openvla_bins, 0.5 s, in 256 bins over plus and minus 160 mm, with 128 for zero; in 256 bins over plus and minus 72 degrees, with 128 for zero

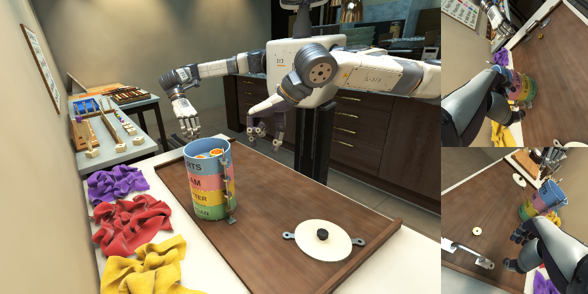R -108 -55 923, 10 90 43, 52 32 -79, 40, tips 15 14 125, 21 69 125, 4 69 125, -13 70 122, -28 73 109. L 112 -6 607, -7 96 26, 74 22 -63, 28, tips 15 -17 124, 15 -76 125, 6 -44 74, -10 -40 66, -22 -39 60. Base. Camera 488, -10 -90 -43

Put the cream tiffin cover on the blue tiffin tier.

157 125 170 128 126 128 76 128 132 128 128 127 128 128 127 128 128 128 128 128 128 128 128 128 128 128 128 128 74 128 128 128 128 128 128 128 128 128 128 128 128 128 128 128 128 128 128
